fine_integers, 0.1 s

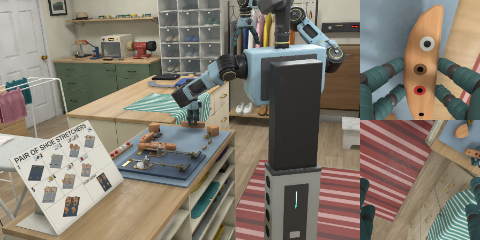R 469 63 1375, 0 0 -100, 0 100 0, 112, tips 19 -66 131, 19 66 131, -19 66 131, -19 -66 131. L 490 362 936, 0 0 -100, 95 -30 0, 32, tips 19 25 130, 19 -24 131, -19 -24 131, -19 24 130. Base. Camera -1503 590 1605, 95 -7 -31, -9 -99 -5
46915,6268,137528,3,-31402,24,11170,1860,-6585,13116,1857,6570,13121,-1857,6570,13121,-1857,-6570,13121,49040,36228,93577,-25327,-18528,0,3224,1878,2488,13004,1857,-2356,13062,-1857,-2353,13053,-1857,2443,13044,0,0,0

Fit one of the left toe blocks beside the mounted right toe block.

46905,6235,137530,6,-31417,35,11170,1860,-6583,13117,1857,6567,13123,-1857,6567,13123,-1857,-6567,13123,47769,37126,98433,-25374,-18465,5,1740,1878,1159,12579,1857,-111,12210,-1857,-49,12201,-1857,240,12240,-9,-4,-3
